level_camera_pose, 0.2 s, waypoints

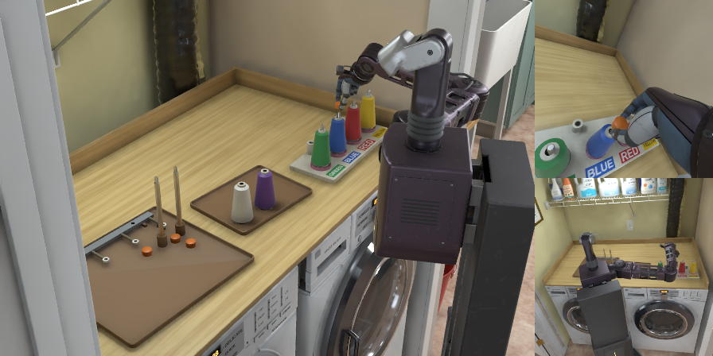R 198 880 1845, -22 98 -3, -19 -1 98, 9, tips 13 25 104, 13 55 105, 5 38 53, -8 34 48, -18 34 44. Base. Camera 1054, 0 52 85, 100 0 0
R549720711478598497481499598009t500500500i500500500m500500500r500500500l500500500 B500500500

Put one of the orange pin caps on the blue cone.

R549722711478598497481499598000t501512496i502487496
